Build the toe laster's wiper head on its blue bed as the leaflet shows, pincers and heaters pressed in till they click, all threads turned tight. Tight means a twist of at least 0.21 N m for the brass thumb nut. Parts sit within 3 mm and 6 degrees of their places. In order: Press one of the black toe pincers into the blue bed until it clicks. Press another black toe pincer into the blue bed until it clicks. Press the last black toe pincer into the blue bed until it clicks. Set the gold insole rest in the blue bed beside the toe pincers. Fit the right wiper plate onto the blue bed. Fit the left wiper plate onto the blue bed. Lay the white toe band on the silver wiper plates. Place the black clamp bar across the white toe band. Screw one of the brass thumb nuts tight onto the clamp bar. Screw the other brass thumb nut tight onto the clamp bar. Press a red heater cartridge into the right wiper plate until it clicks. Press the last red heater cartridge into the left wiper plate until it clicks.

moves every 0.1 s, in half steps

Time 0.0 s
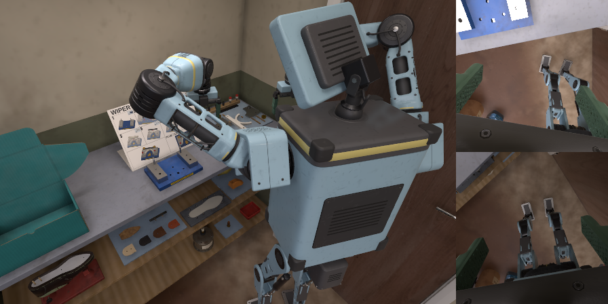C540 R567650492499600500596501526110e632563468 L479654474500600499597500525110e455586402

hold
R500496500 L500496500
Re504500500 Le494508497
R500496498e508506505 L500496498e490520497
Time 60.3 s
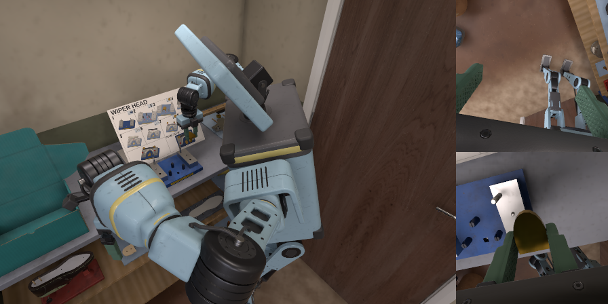C540 R462694498500600501578499563033e504633564 L443653341501600500504500600110e503599294

R459500404
R459502404e396476431
R461514404e403480424
R462528412
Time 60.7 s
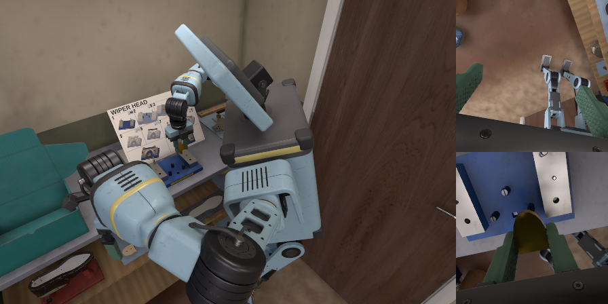C540 R453696477500600501578499563033e481628550 L443653341501600500504500600110e503599294

R474556437
R485582464
R495584487
R500570498
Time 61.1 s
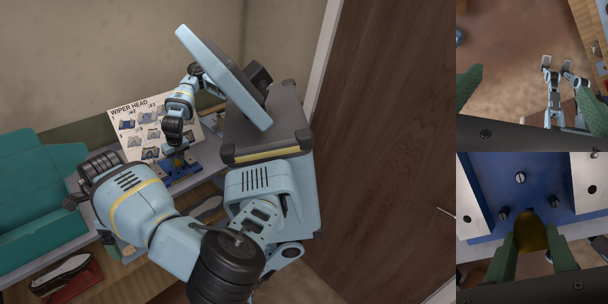C540 R450712470500600501578500563033e471635541 L443653341501600500504500600110e503599294

R500542502e494516495
hold
hold
hold
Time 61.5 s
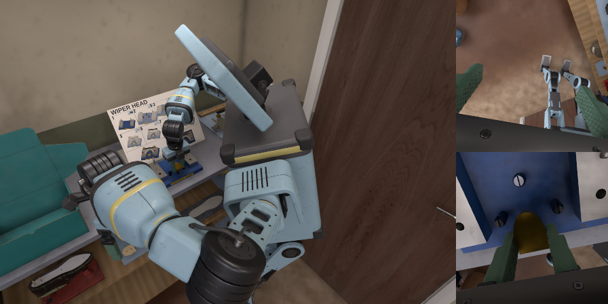C540 R450715470500600500578500563033e470637540 L443653341501600500504500600110e504599294

R502506500
R502514500500500498500
R500518498
R500520498
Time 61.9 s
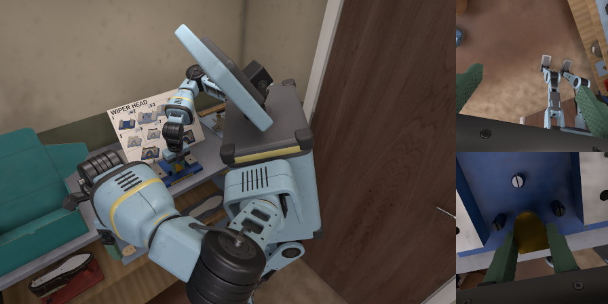C540 R450718470500600501578499563033e469638540 L443653341501600500504500600110e503599294

R500520500
R500516500
R500508500
hold
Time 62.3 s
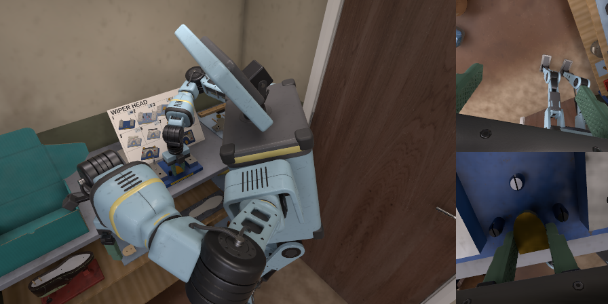C540 R450721470500600501578499563033e469640539 L443653341501600500504500600110e503599294

hold
R502502500500500500510
hold
R500500500
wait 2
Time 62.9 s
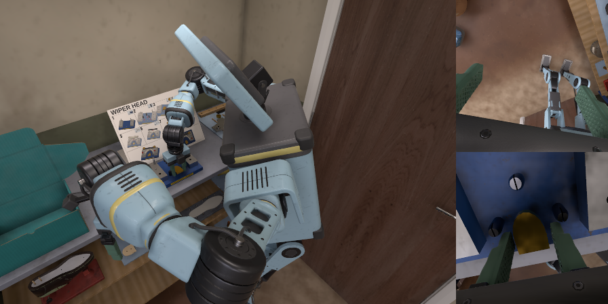C540 R450721470500600501578499563043e469640539 L443653341501600500504500600110e503599294

hold
R500472500
R502442504500498500490
R504424522
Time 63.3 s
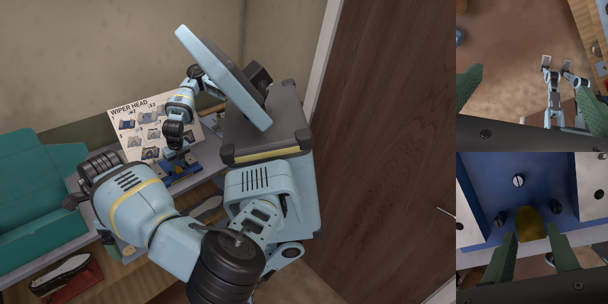C540 R450713471500600501577499564033e470637540 L443653341501600500504500600110e504599294

R510422543502496500500e544456545
R517440568502492502500e563468556
R524466587502490500500e580488568
R526486599502490500500
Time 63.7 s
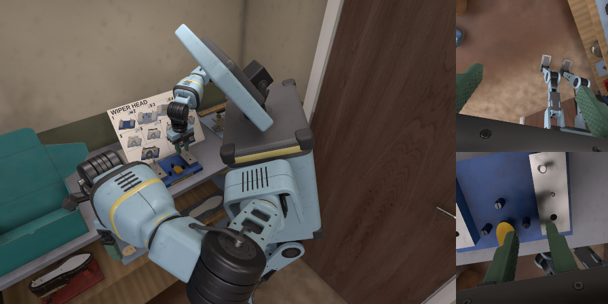C540 R454702487499600501573500568033e484631552 L443653341501600500504500600110e504599294

R526496601502490500500
R530500599502488500500
R533500598504488502500
R535500598504490502500
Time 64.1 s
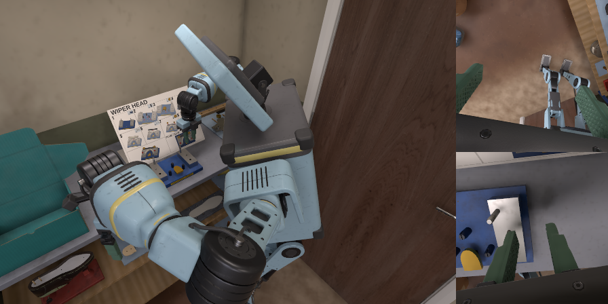C540 R461702509497600503567500574033e507636565 L443653341501600500504500600110e504599294

R537500598504490500500
R539500596504488500500
R541500594504488502500
R545500591504490502500e615538499
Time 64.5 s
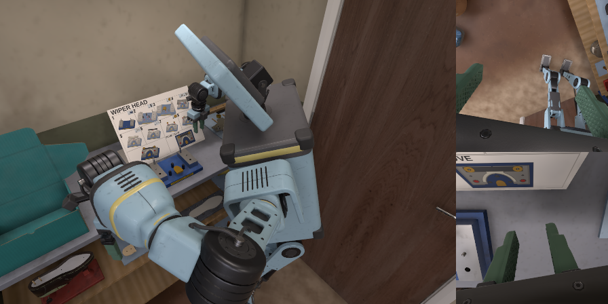C540 R470702529496600505561499579033e533644570 L443653341501600500504500600110e504599294

R549500591504490500500e611542491
R553500590502488500500e606542482
R554500588504488500500e601534478
R556504586504490500500e591528471
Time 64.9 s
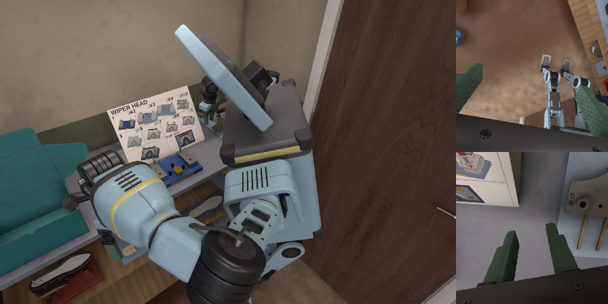C540 R482702549495600506554498584033e556652567 L443653341501600500504500600110e503599294

R556508584504490500500e582522468
R551532575504490500500e571518469
R542556562502492500500e555512473
R524568539502496500500e528508485
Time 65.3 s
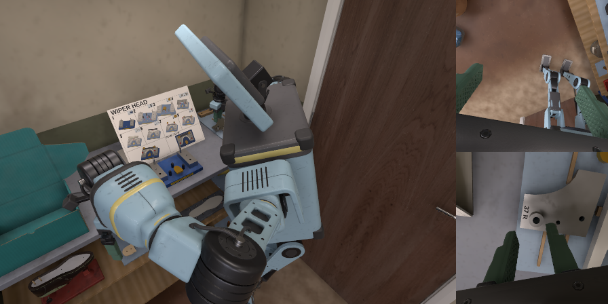C540 R492711564494600507549497587033e571656560 L443653341501600500504500600110e504599294

R510566517502498500500e511508493
R502538504e502502498
R502514500
hold
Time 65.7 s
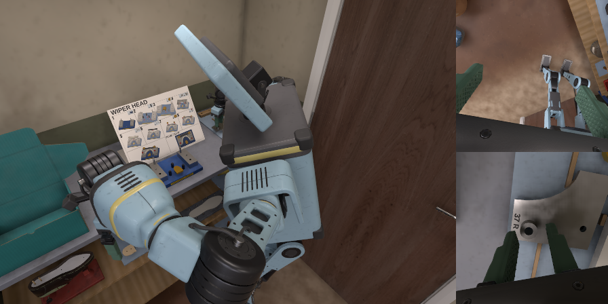C540 R493718565494599508548496588033e573657559 L443653341501600500504500600110e503599294

hold
R496510498493500493500
R492520497485502488500
R494528497489502491500
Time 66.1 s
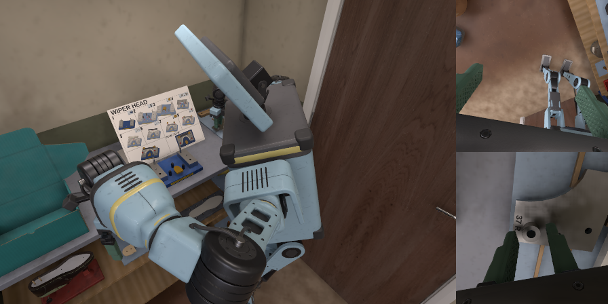C540 R492721564499600501549499587033e570656561 L443653341501600500504500600110e504599294

R498530498
R500518500
hold
hold
R500500500500500500467
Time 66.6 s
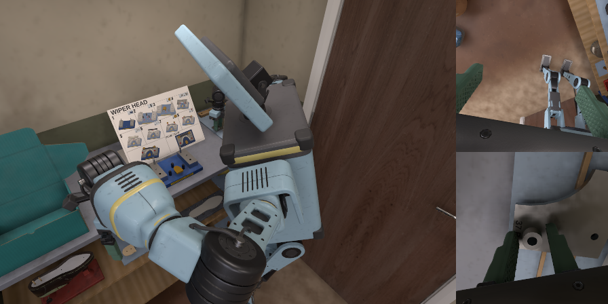C540 R492724564499600501549500587033e568656562 L443653341501600500504500600110e504599294

hold
hold
hold
hold
hold
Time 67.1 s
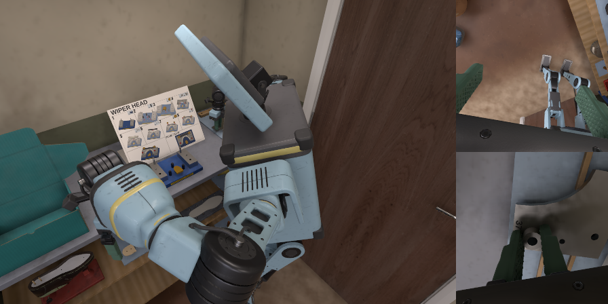C540 R492724564499600501549500587020e568656562 L443653341501600500504500600110e503599294

R500478500
R500452500e504504496
R496422498e500504498
R491398493e494496503
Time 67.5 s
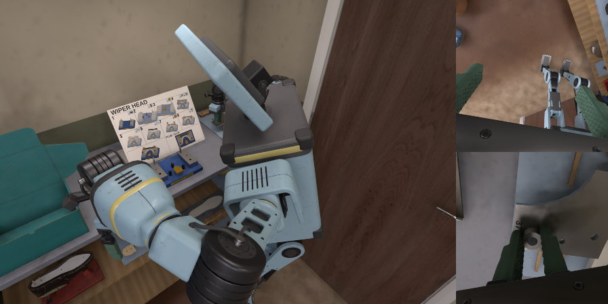C540 R492712564499600500549500587020e569656561 L443653342501600500504500600110e504599294

R485388488e481492508
R479392484e472480515
R472396477e462466520
R465398470500498500500e451454523
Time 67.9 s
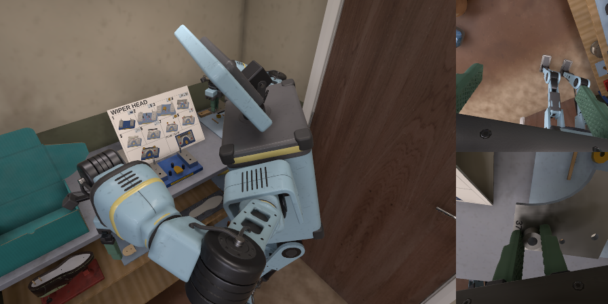C540 R487689560499600500549500587020e563652564 L443653342501600500504500600110e504599294

R458412456500490500500e435464524
R454424441502480500500
R453454423502464498500
R459480410500450498500
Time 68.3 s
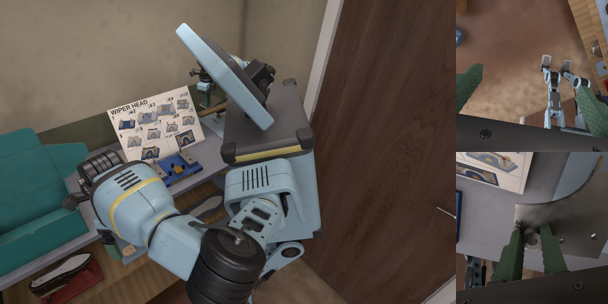C540 R477676546499600500530500595020e549645569 L443653342501600500504500600110e504598294

R463502402500440500500
R468518400502436500500
R472528401502434500500
R473534403500432500500
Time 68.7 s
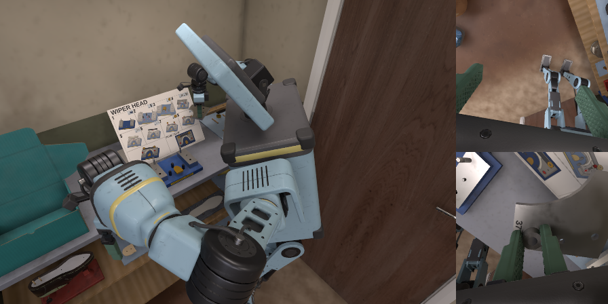C540 R470681524499600500482499598020e533640570 L443653342501600500504500600110e504598294

R475538403500432500500
R477540403500432500500
R475542403500432502500
R475540405502432502500
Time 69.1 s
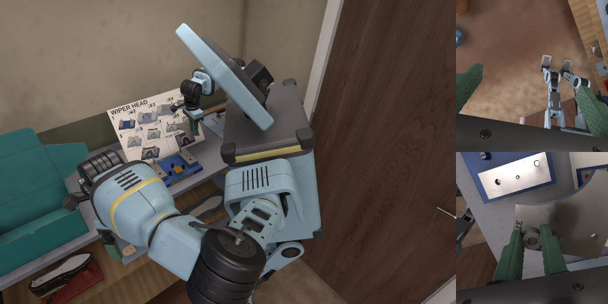C540 R465691504500600500436500577020e512639567 L443653342501600500504500600110e504598294

R479538411502438502500e397498462
R481538424500446502500e413500461
R485542446500462502500e437508468
R491540469500478502500e462514478
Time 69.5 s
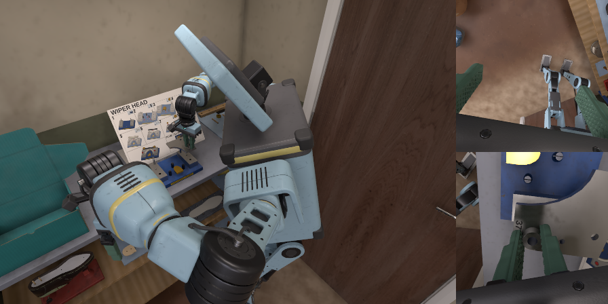C540 R461700489500600500413500550020e493640560 L443653341501600500504500600110e503599294

R495524487500490502500e483508488
hold
hold
R500498500
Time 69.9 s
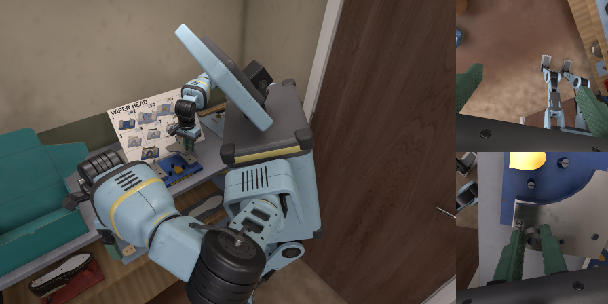C540 R461702488500600500412500547020e491641558 L443653341501600500504500600110e504599294

R500498500502500502500
R500502498502500504500
R500508498502500504500
R500510498
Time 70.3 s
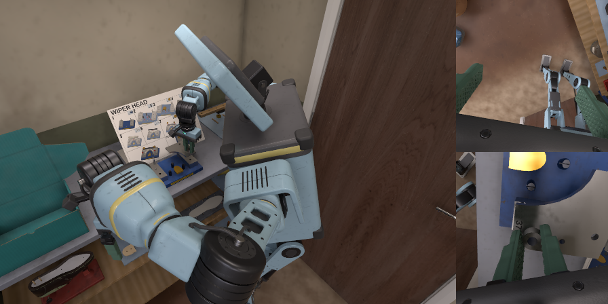C540 R461704488498600500412498547020e491642558 L443653341501600500504500600110e504599294

R500508500
R500504500
hold
hold
hold
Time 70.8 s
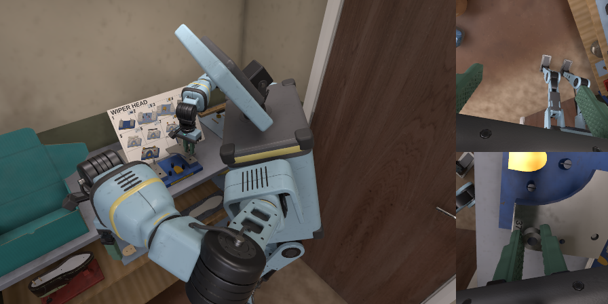C540 R461705488498600500412498548020e491642558 L443653341501600500504500600110e504599294

R500506500
R500516500502500502500
R500516500
R500510500
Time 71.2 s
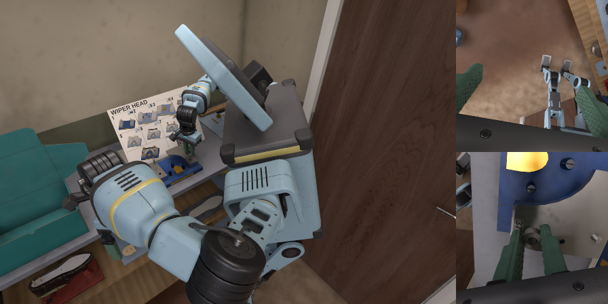C540 R461709488498600501412498548020e490644558 L443653341501600500504500600110e504599294

R500504500
hold
hold
hold
R498508500
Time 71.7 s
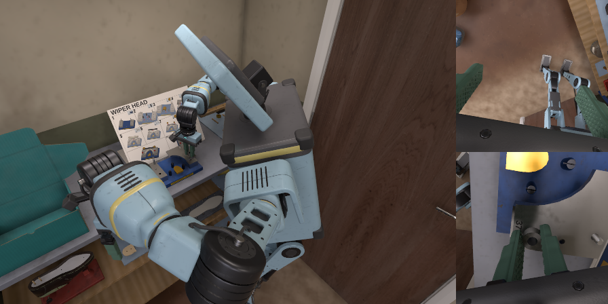C540 R461709488498600501412498548020e490644558 L443653341501600500504500600110e504599294

R500518500
R500518500
R500512500
R500510500
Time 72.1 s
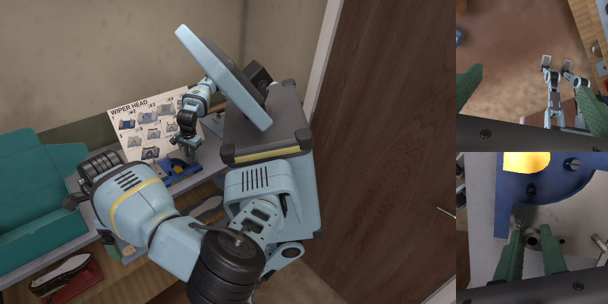C540 R461714488498600501412498548020e490646558 L443653341501600500504500600110e504599294

R500510500
hold
hold
R500502500500500500511
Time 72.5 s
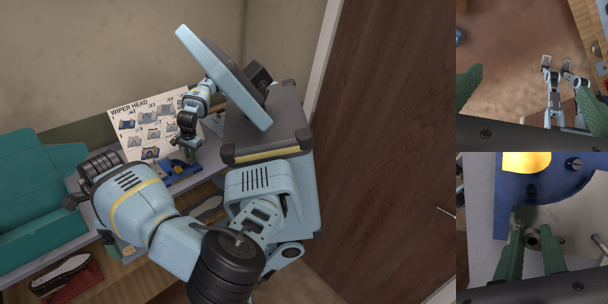C540 R461715488498600501412498547021e490647558 L443653341501600500504500600110e504599294

hold
hold
hold
hold
hold
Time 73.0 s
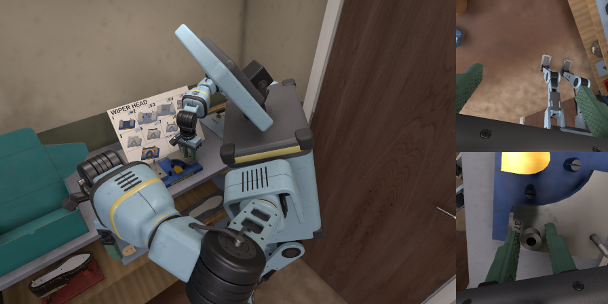C540 R461715488498600501412498548031e490647558 L443653341501600500504500600110e503599294

R502472498
R502444502500502500503
R504440517500512500500
R511454535500526498500
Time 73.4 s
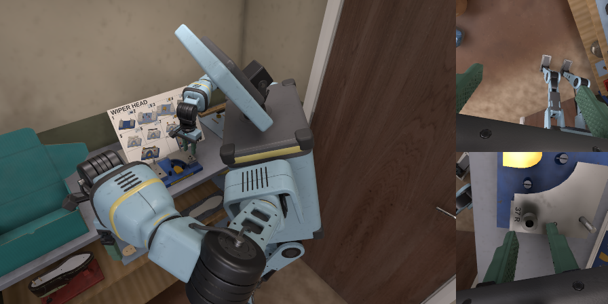C540 R461706489498600501414498551034e492643559 L443653341501600500504500600110e504599294

R516472558500542496500e563484534
R522486579500556496500e585490537
R527494589503564494500
R529498591503568494500
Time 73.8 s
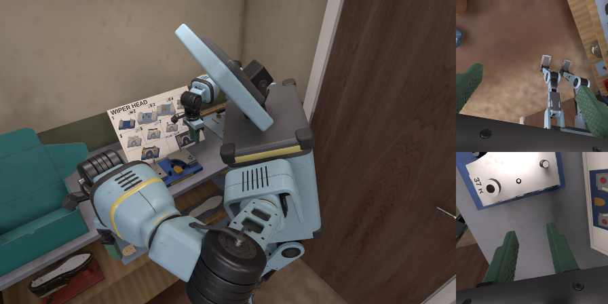C540 R467701507502600501445500583034e509641567 L443653341501600500504500600110e504598294

R533502592503570494500
R535500592505568494500
R540500588507568495500
R542500587507568495500
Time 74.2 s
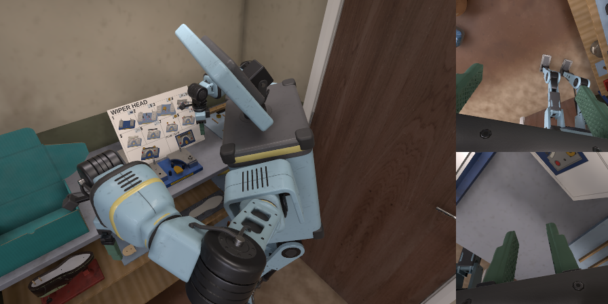C540 R475702527507600502494499600034e531643570 L443653341501600500504500600110e504599294

R544498587507570495500
R546498585509570495500e585510494
R548500585509568495500
R548500583509568495500
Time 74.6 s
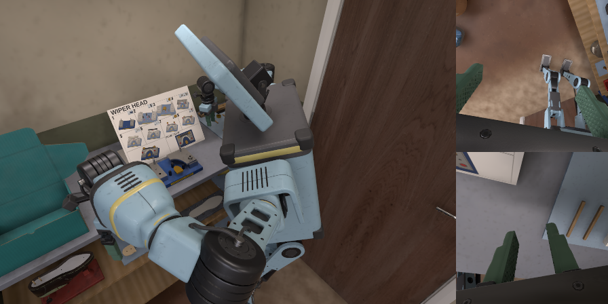C540 R485702545511599502545494589034e550644569 L443653341501600500504500600110e503599294

R550500581511568495500
R552500582513566495500e560504482
R552500582513566495500e556508481
R552500580513568495500e548504483
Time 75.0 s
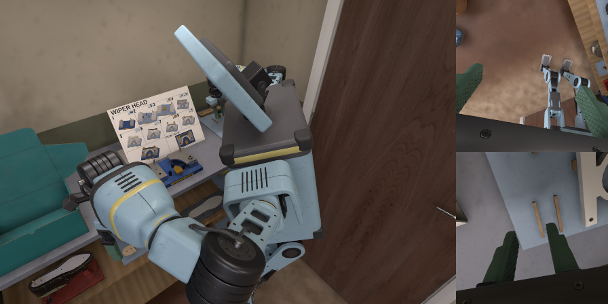C540 R497702563516599503582486555034e563645565 L443653341501600500504500600110e503599294

R552498582513568495500e542498484
R552500582513568495500e534498485
R552500582515568495500e527500487
R552500582517566496500e525498488
